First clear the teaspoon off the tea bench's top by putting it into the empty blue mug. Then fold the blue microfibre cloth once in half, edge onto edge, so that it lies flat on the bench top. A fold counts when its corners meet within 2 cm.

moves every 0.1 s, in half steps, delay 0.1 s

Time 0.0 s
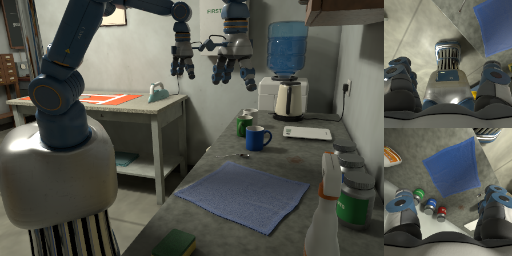C517 R526531439500600500457500590115t500428616i515570617m485570617e450469426 L490535533500600500543500410115t500572616i515429617m485429617e414467541

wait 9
R499502504 L498500500i500501500m500501500
R500516525500506500500t500505500i500494500m500494500 L495500505500504500500t500495500i500506500m500506500
R500534549500514500500t500511500i500488500m500488500 L493498512500510500500t500488500i500512500m500512500
R499550574500518500500t500511500i500489500m500489500 L483498525500520500500t500488500i500511500m500511500
R500560593500522500500t500510499i500490499m500490499 L475500535500528500500t500489499i500511499m500511499
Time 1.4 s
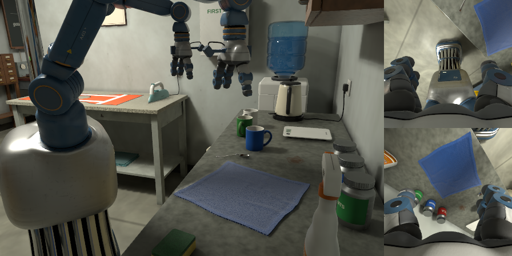C517 R526536446500600500464500593105t500435617i515562618m485562618e451470428 L489535535500600500538500407105t500565617i515438618m485438618e413467542

R499568601500522500500t500510499i500490499m500490499 L471500542500530500500t500490499i500511499m500511499
R498572603500520500500t500511500i500489500m500489500 L469500544500528500500t500489500i500511500m500511500
R498576603502518500500t500511499i500488498m500488498 L471498542500526500500t500488500i500512500m500512500
R500576603501518498500t500512497i500488496m500488496 L472498540500524500500t500488500i500512500m500512500
R500576603500518498500t500512495i500488494m500488494 L474500537500524500500t500488500i500512500m500512500
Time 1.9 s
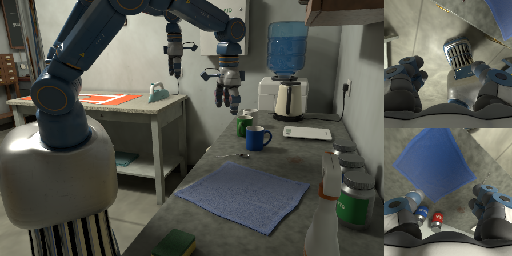C517 R526556474500600500482500598075t500450616i515547617m485547617e461475437 L481535546500600500512500401074t500549616i515453617m485453617e406464549

R499578601500516500500t500513492i500487493m500487493 L477500532500524500500t500488500i500511500m500511500
R499580599502516500500t500512494i500488495m500488495 L484498527500520500500t500494499i500505499m500505499
R499580599502518500500t500511496i500488497m500488497 L486498520500516500500t500498500i500502500m500502500
R499582597500518500500t500511498i500489499m500489499 L490498511500510500500t500498500i500502500m500502500
R500586595500518498500t500506499i500494499m500494499 L495500505t500489497i500508498m500508498
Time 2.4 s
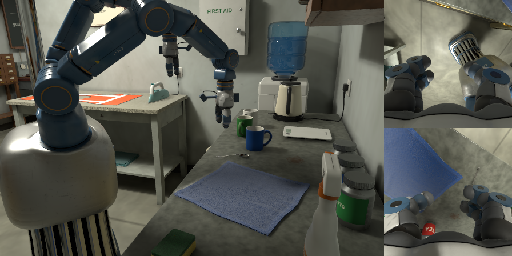C517 R526578502499600500499500600041t500467608i515531610m485531610e473487455 L476535554500600500493500400053t500538616i515463617m485463617e401463554

R499590591500516498500t500506500i500495500m500495500 L499500502500502502500t500498500i500502500m500502500
R500592584502514500500t500501500i500499500m500499500 Lt500495499i500504499m500504499
R499588572502510500500t500504498i500496499m500496499 L500500498500500500500t500503501i500499501m500499501
R499582556t500502500i500498500m500498500
R500566535t500504498i500497498m500497498
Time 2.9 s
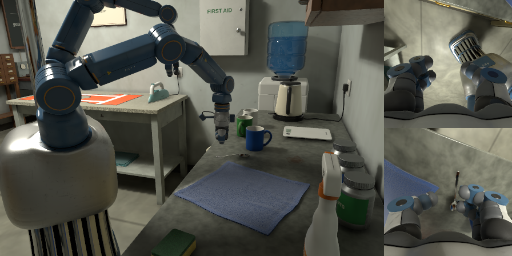C517 R526605526499600500511500599028t500474607i515524609m485524609e479511478 L476535554500600500492500400045t500534615i515466617m485466617e401463554

R500550516t500508496i500494497m500494497
R499526504t500501500i500499500m500499500
Rt500502499i500497499m500497499
Rt500497503i500502502m500502502
R500498500
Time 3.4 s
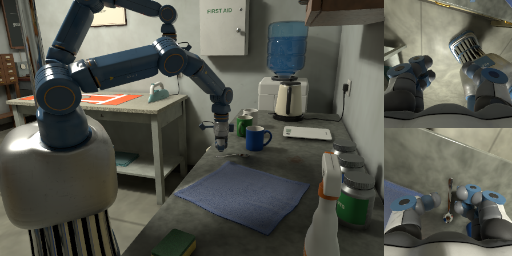C517 R526612528500600500511500599021t500478606i515521608m485521608e480517481 L476535554500600500492500400047t500536616i515466617m485466617e401463554

R500500500
R500506502
R501514504500498500500
R501520504500496500500
R501516504500496500500
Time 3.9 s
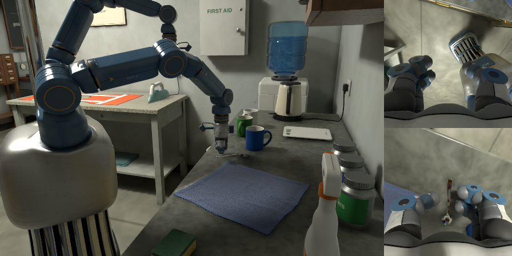C517 R526615529500600500510500600024t500476608i515523609m485523609e480520482 L476535554500600500492500400047t500536616i515466617m485466617e401463554

R500514502
R500514500500498498500
R500512500
R500506500
R500504498
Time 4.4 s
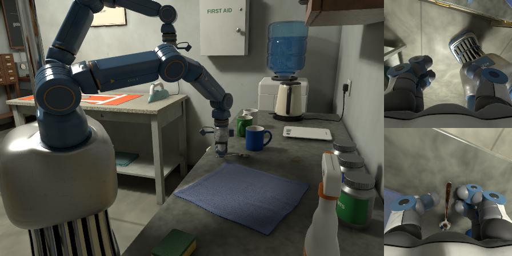C517 R527618529500600500508500600025t500476608i515523609m485523609e480522483 L476535554500600500492500400047t500536616i515466617m485466617e401463554

R500504498
R500504500
R500504500
hold
hold
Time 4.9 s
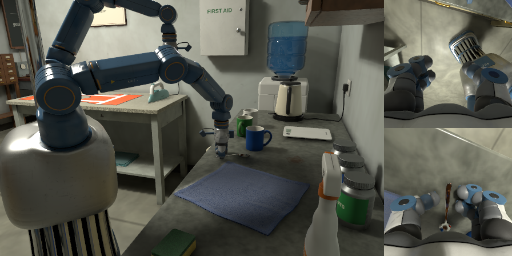C517 R527619529500600500508500600025t500476608i515523609m485523609e480523483 L476535554500600500492500400047t500536616i515466617m485466617e401463554

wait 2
R500502500
R500504500
R498504500
R498504500
hold
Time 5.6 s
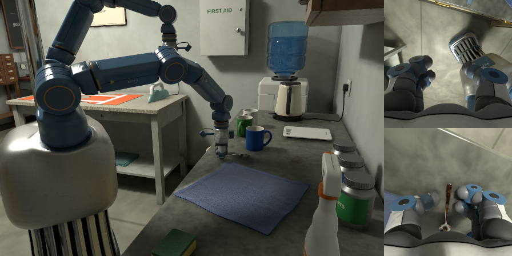C517 R527620529501600500508500600024t500476608i515523609m485523609e480524483 L476535554500600500492500400047t500536616i515466617m485466617e401463554

hold
Rt500505500i500495500m500495500
hold
Ri500495500m500495500
Rt500505501i500495500m500495500
Rt500504501i500495500m500495500
Rt500504501i500495500m500495500
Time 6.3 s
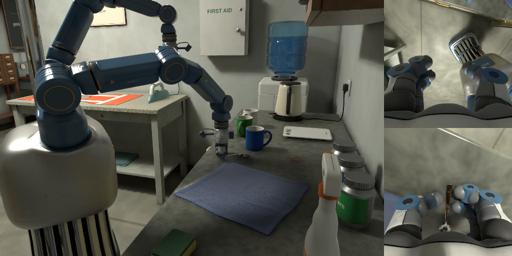C517 R527620529501600500508500600012t500482608i515517610m485517610e480524483 L476535554500600500492500400047t500536616i515466617m485466617e401463554

Rt500505500i500493502m500493502
Rt500505500i500493502m500493502
Rt500505500i500493501m500493501
Rt500505500i500494499m500494499
R499506496t500501499i500499500m500499500
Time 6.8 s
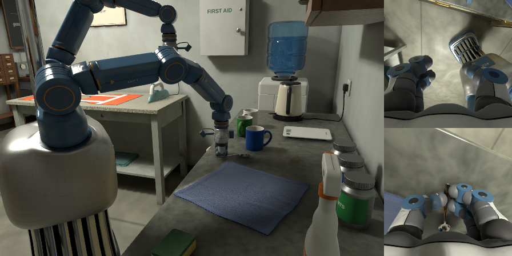C517 R527620529501600500508500600000t500488608i515508611m485509611e480524483 L476535554500600500492500400047t500536616i515466617m485466617e401463554

Rt500502498i500498499m500498499
hold
hold
R500488498t500503498
R499474496
